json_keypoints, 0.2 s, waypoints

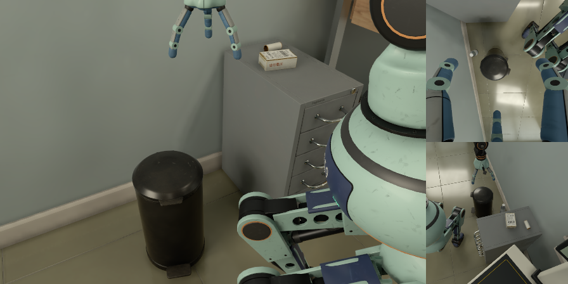R 282 -292 710, 0 0 -100, 0 100 0, 142, tips 0 -82 147, 71 41 147, -71 41 147. Camera 226 451 1005, 4 -79 -61, -100 -5 0
{"arm": {"points": [282.0, -292.5, 829.6, 282.0, -373.5, 709.6, 282.1, -211.4, 709.6], "thumb": [0.0, -81.8, 146.7], "index": [70.7, 40.8, 146.7], "middle": [-70.7, 40.8, 146.7]}}

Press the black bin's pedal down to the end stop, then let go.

{"arm": {"points": [282.0, -292.4, 810.6, 282.0, -373.5, 690.6, 282.1, -211.4, 690.6]}}
